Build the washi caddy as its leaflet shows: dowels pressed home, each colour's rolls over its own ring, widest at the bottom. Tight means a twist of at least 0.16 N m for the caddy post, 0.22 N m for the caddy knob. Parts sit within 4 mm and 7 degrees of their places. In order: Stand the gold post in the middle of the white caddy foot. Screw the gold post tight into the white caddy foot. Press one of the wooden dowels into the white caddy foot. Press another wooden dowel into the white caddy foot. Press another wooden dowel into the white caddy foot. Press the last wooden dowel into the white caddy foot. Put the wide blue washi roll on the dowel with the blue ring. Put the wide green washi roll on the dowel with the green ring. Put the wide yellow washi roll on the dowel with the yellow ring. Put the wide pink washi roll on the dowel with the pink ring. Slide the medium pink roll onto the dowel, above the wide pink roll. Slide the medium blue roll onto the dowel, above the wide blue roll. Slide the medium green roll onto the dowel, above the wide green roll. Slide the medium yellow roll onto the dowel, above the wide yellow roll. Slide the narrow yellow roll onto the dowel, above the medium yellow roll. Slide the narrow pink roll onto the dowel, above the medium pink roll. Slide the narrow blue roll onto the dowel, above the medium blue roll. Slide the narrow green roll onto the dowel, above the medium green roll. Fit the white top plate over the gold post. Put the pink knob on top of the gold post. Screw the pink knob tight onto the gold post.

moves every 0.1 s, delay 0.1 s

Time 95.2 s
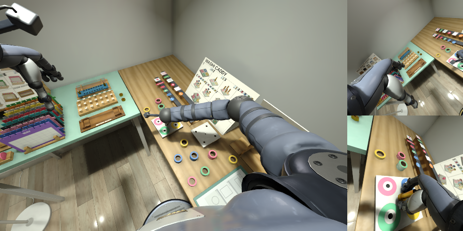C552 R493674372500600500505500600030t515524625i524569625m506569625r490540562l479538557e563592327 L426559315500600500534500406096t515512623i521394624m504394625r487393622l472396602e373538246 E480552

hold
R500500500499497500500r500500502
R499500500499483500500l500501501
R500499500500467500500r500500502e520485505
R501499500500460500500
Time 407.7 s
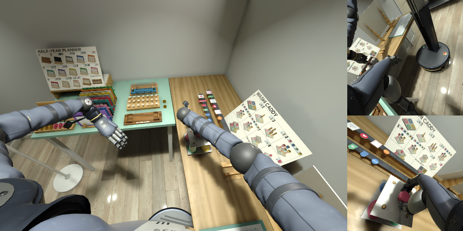C550 R541671357500600500600500497027t514524624i524565625m506567625r490543556l478542551e556599292 L422659339500600500417500556096t515534608i521373610m504372611r488372607l470377586e383574291 E512550

Rt500498500i500501500m500501500
Rt500497500i500503500m500503500
Rt500497500i500504500m500504500
Rm500503500
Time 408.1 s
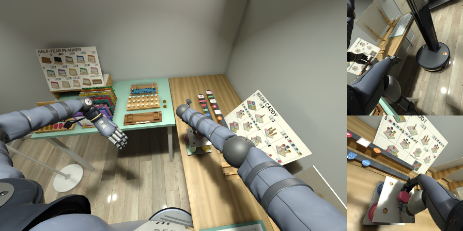C550 R541671357500600500599500486032t514521624i524567625m506569625r490543556l478542551e552596294 L422659339500600500417500556096t515534608i521373610m504372611r488372607l470377586e382574291 E512550

Ri500502500m500502500r500500501
Rt501501500i500503500m500502500r500499502l500500503
Rr500498506l501498505
Rr500499504l500499503
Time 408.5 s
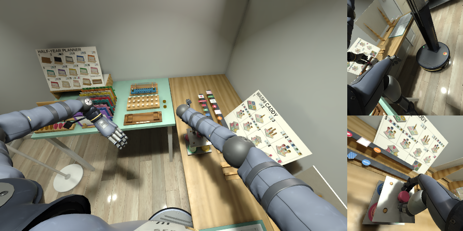C550 R541671357500600500599500486036t514520624i524570625m506572625r490543556l478542552e552596294 L422659339500600500417500556096t515534608i521373610m504372611r488372607l470377586e383574291 E512550

R501500500500490500500i500501500r500498506l501498505
R500500501500474500500r500499505
R500500500500463500500
R501500499500457501500l500500502e552504493
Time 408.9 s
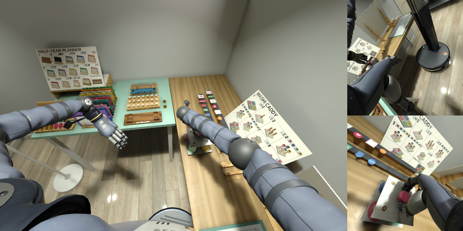C550 R541671357500600500599500511037t514521624i524572625m506573625r490540564l479539558e564600291 L422659339500600500417500556096t515534608i521373610m504372611r488372607l470377586e383574291 E512550

R501500499500452501500r500500501
R500500499500450500500r500500501
R499500500500450500500e548489491
R499500500500449501500
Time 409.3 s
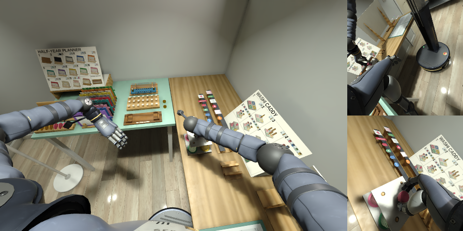C550 R541671357500600500574500568037t515521624i524572625m506573625r490540566l478539559e581599289 L422659339500600500417500556096t515534608i521373610m504372611r488372607l470377586e382574291 E512550

R500499501500449501500e541481492
R500499500500450501500
R500499501500451502500e526476498
R500500501500458502500
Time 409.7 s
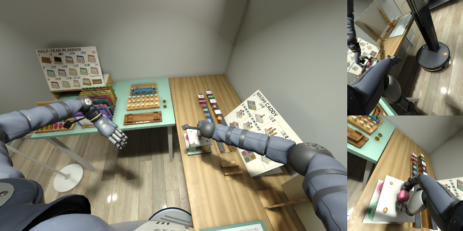C550 R541671356501600499506501600037t515521624i524572625m506573625r490540566l478539560e598591286 L422658339500600500417500556096t515534608i521373610m504372611r488372607l470377586e382573291 E512550

R500499502500465501500
R499499501500469501500e499470515
R500498502501474501500
R501497503501480501500e494480511
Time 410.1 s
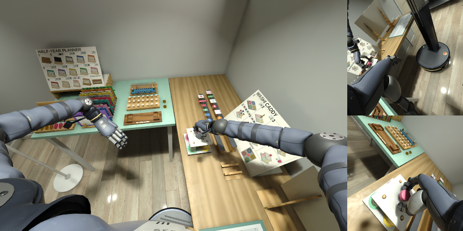C550 R540671356500600499451501587037t515521624i524572625m506573625r490540566l478539560e602580289 L422658339500600500417500556096t515534608i521373610m504372611r488372607l470377586e382574291 E512550

R501498503500484501500e496495504
R501499502500484500500
R500499500500483500500e503521490
R500499500500483500500
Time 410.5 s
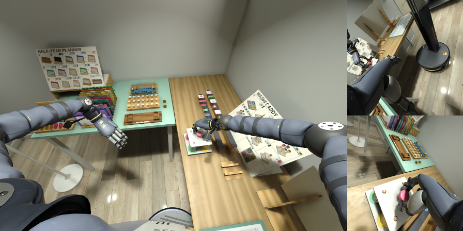C550 R541671357500600499427501568037t515521624i524572625m506573625r490540566l478539560e601579290 L422658339500600500417500556096t515534608i521373610m504372611r488372607l470377586e382573291 E512550

R501500500500480500500e497528489
R500500500501472500500e488532491
R501501499500466500500i500499500m500499500e477529498
R500501500500465500500t501503500i499498500m500498500
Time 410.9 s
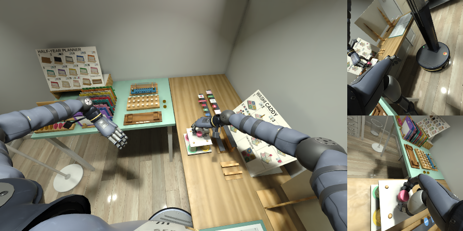C550 R541671357500600500407500538037t515521624i524572625m506573625r490540566l478539560e596592287 L422658339500600500417500556096t515534608i521373610m504372611r488372607l470377586e382574291 E512550

R499501500500465500500t501508499i499496499m500496499r500500498l501500499
R500500500500465500500t500501500i500499500m500499500r500500501l501500500
R500499500500475500500i500501500r500500501
Rm500501500r500500501l500500501
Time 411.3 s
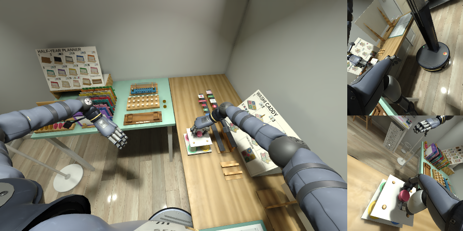C550 R541671357500600499400499492030t516525624i523570625m506570625r490540565l479539559e582592293 L422658339500600500417500556096t515534608i521373610m504372611r488372607l470377586e382573291 E512550

R500499499i500501500m500501500
Rt500501500i500499500m500498500
Rt500505500i500495500m500495500
hold
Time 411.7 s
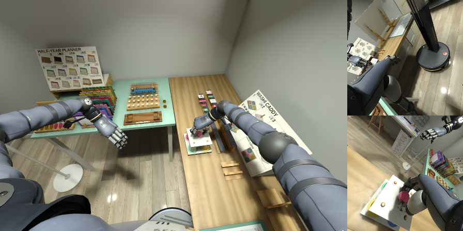C550 R541670356500600499401500484034t515522624i524571625m506571625r490540566l479539560e578592294 L422658339500600500417500556096t515534608i521373610m504372611r488372607l470377586e382573291 E512550

R500500501500499500500i500495500m500499500
Rt500501500i500499500m500499500
Rt500509498i500496499m500495498r500500499l500500499
Rt501517496i499493498m499491497r500500497l500500497
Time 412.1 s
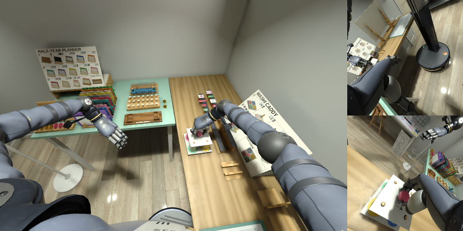C550 R541670357500600499402500483030t515524625i524568626m506569626r490540566l479539560e578591295 L422658339500600500417500556096t515534608i521373610m504372611r488372607l470377586e383573291 E512550

Rt501515496i499494498m499492497l501500497
Ri499493498m500492497r500500497
R500500500r500500497l501501498
Rt500514497l500500498
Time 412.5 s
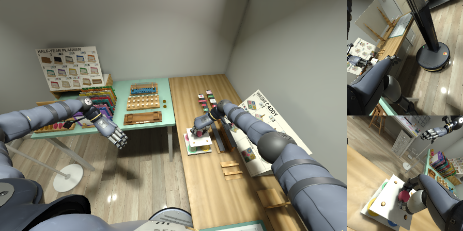C550 R541670357500600499402500483027t516526624i524567625m506568625r490540563l479540557e577591295 L422658339500600500417500556096t515534608i521373610m504372611r488372607l470377586e382573291 E512550

Rr500500497l500500498
Rr500500497l500500498
hold
Rm499492498r500501497l500501498
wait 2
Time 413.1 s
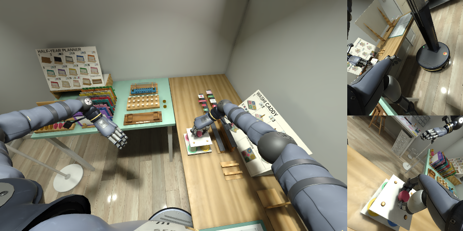C550 R541670357500600499401500483027t516526624i524567625m506568625r490541558l479540553e577591295 L422658339500600500417500556096t515534608i521373610m504372611r488372607l470377586e382573291 E512550

R501501500500515500500r499501498l500501498
R501501501500530499500
R501500500501535500500t500515496e545501481
R501501500501535500500t500517495i498492498m500491497r500502499
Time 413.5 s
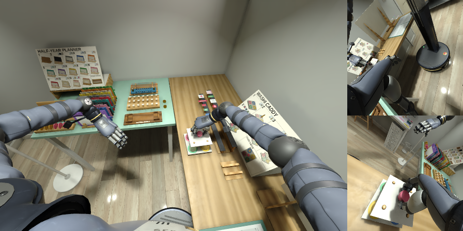C550 R541670357501600499400501504027t515525624i524567625m506568625r490542556l478541551e588593290 L422658339500600500417500556096t515534608i521373610m504372611r488372607l470377586e383573291 E512550

R501501501500535500500t501519495i498491498m500490497
R501501501500534500500t501520494m500489496
R501501501500531500500i499490497
R501501501500528501500e511494496
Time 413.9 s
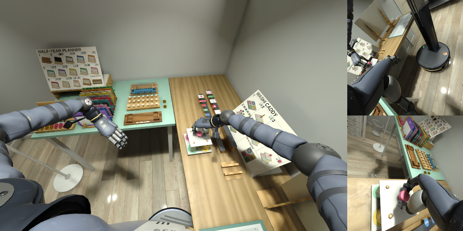C550 R541671357501600499415501553026t515526624i524567625m506568626r490543555l478542551e600591285 L422659339500600500417500556096t515534608i521373610m504372611r488372607l470377586e383574291 E512550

R501501500500526501500e507508490
R501501500500528500500e502520485
R501501501500532499500
R501501501500534499500
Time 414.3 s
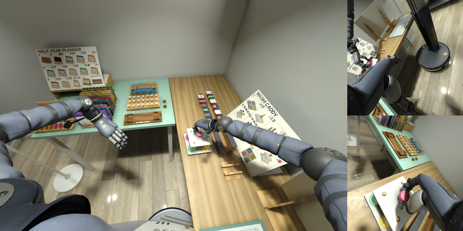C550 R540671356500600499444500583026t514526624i524566625m506568625r490543555l478542551e603593281 L422659339500600500417500556096t515534608i521373610m504372611r488372607l470377586e382574291 E512550

R501501501500538499500
R502501501500545500500t503520494i498491498
R502501501500550500500e469523500
R502501501500551499500
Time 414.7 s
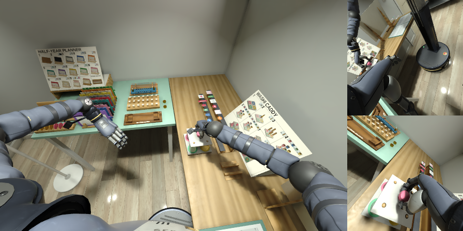C550 R541671357499600499508501600026t515526624i524566625m506568625r490543555l478542551e594606277 L422659339500600500417500556096t515534608i521373610m504372611r488372607l470377586e383574291 E512550

R502501501500551498500e457511512
R502501500500551499500
R502500500499551499500e450501516
R502501500499551499500e448493519
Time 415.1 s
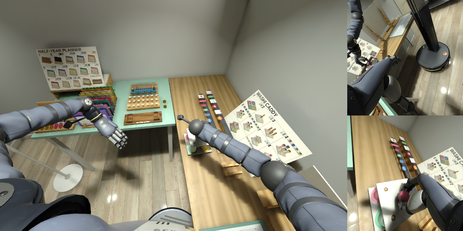C550 R541671357499600500576501566026t515525624i524566625m506567625r490543555l478542551e574610282 L422659339500600500417500556096t515534608i521373610m504372611r488372607l470377586e383574291 E512550

R502501500499548499500e453482523
R501501499499543499500e458473523
R501501499500538499500t502519495i498493498m500492497e460469522
R502500499500526500500t501509498i499497499m500496499
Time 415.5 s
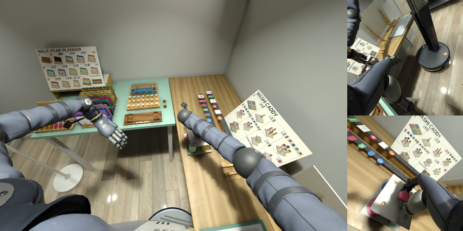C550 R541671357500600500600500509026t515525624i524565625m506567625r490543555l478542551e559603290 L422658339500600500417500556096t515534608i521373610m504372611r488372607l470377586e383573291 E512550

R502500499500511500500t500499500i500501500m500501500
Rt500498500i500502500m500502500e497495503
Rt500497500i500503500m500503500
Rt500497500i500504500m500504500
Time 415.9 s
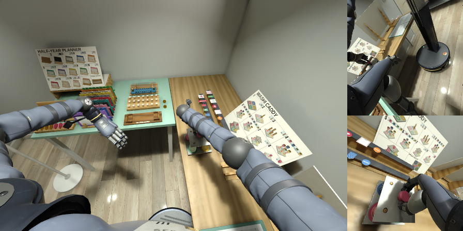C550 R541671357500600500599500486030t515523624i524567625m506568625r490543555l478542551e552597293 L422659339500600500417500556096t515534608i521373610m504372611r488372607l470377586e383574291 E512550

Rt500498500
Rt500498500
hold
Rt500501500i500501500m500501500r500499502l500499501
Ri500502500r500496503l501497503
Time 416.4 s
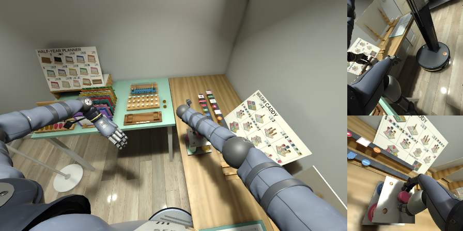C550 R541671357500600500599500486038t515519624i524571625m506572625r490543555l478542551e552597293 L422659339500600500417500556096t515534608i521373610m504372611r488372607l470377586e383574291 E512550

R500500501500489500500r500499505l501498505
R500500501500473500500r500499504l500499504
R500500500500462501500r500502505l500500503
R501500499500455501500r500499505l500501503e553507492
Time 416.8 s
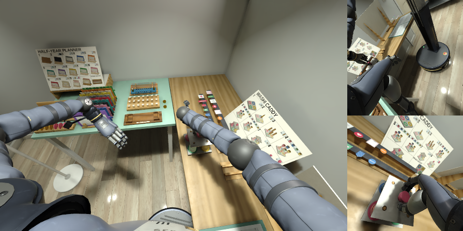C550 R541671357500600500600500505037t515520624i524573625m506573625r490541560l479539555e559599292 L422659339500600500417500556096t515534608i521373610m504372611r488372607l470377586e383574291 E512550

R501500499500452500500r500499505
R500500500500450500500l500500502e551493491
R499500500500449501500
R499499500500449501500e545485491
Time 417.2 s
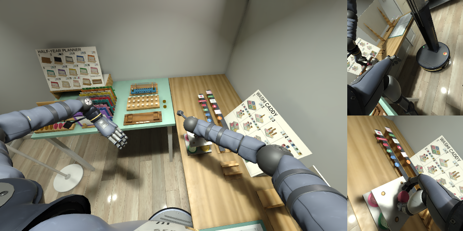C550 R541671357501600499572500569038t515520624i524573625m506573625r490540566l478540558e581600288 L422658339500600500417500556096t515534608i521373610m504372611r488372607l470377586e382574291 E512550

R499499500500450501500l501500501
R500499501500450501500e534479495
R500499501500451502500
R500498502500459502500
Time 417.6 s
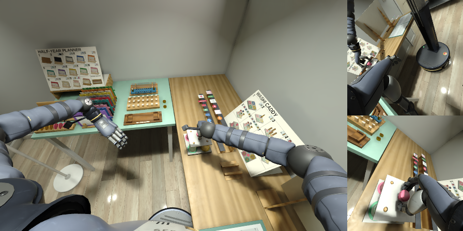C550 R541671356501600499494501600038t515520624i524573625m506573625r490540566l479539559e601590285 L422658339500600500417500556096t515534608i521373610m504372611r488372607l470377586e382574291 E512550

R500499502500466501500e507473509
R499499501500469501500
R500498502501474501500
R501498503501480501500e495484509
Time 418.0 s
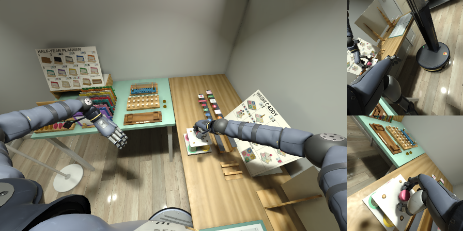C550 R540671356501600499449501586038t515520624i524573625m506573625r490540566l479539559e602581288 L422658339500600500417500556096t515534608i521373610m504372611r488372607l470377586e382573291 E512550

R501498503500483501500e497499502
R501499502500483500500
R500499500500482500500
R500500500500480500500e498526490
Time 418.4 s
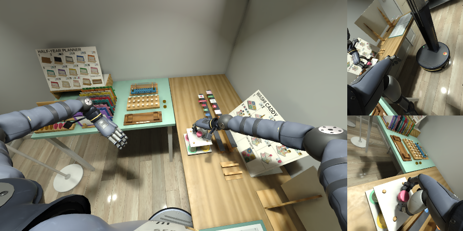C550 R541671357500600499427501569038t515520624i524573625m506573625r490540566l479539559e601579290 L422659339500600500417500556096t515534608i521373610m504372611r488372607l470377586e382574291 E512550

R500500500500474500500e491533490
R500500500500468500500e480531495
R500500500500465500500t500502500i500499500m500499500e470522503
R500501499500465500500t500507499i499497500m500497499r500500499l500500499
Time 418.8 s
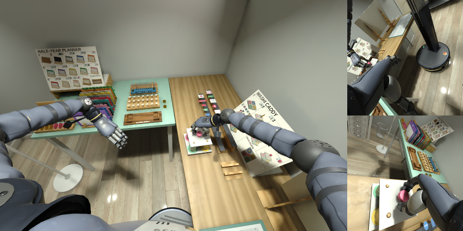C550 R541670357500600499407501537037t515520624i524573625m506573625r490540566l479539559e596591287 L422658339500600500417500556096t515534608i521373610m504372611r488372607l470377586e382573291 E512550

R500501499500466500500t500502500i500499500m500499500l500499500
R499499500500470500500i500499500r499500500
R499499500500483500500t500498500r500500501l500500501
R500499500501494500500t500498500
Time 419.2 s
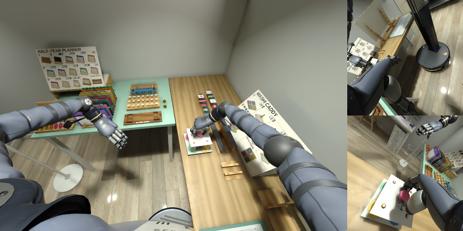C550 R541671357500600499401499488033t515523624i524571625m506571625r490540566l479539559e579593293 L422658339500600500417500556096t515534608i521373610m504372611r488372607l470377586e382573291 E512550

R501499500
Rt499505500i500495500m500495500
Rr500500499
Rt500505500i500495500m500495500
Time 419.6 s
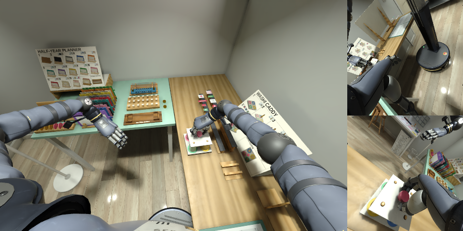C550 R541671357499600500401499483034t515522624i524570625m506571625r490540567l479539560e577592294 L422658339500600500417500556096t515534608i521373610m504372611r488372607l470377586e382573291 E512550

Rt500502500i500499500m500499500
Rt501510498i499496499m500496498r500500498l500500498
Rt501518495i499493498m500493497r500500497
Rt502521493i498491497m499491496l501500497
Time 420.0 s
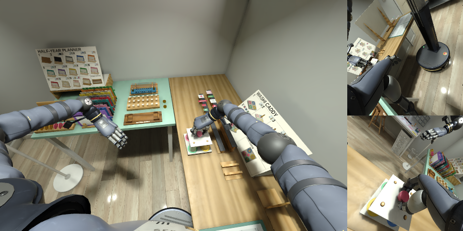C550 R541670357500600500401500483029t515524625i524568626m506568626r490540566l479539559e577592294 L422658339500600500417500556096t515534608i521373610m504372611r488372607l470377586e383573291 E512550

Rt501520494r500500497
Rt501520494i498489497m499490496r500500497l501501497
Rm500490497
R500500501500505500500r500500497l500500498
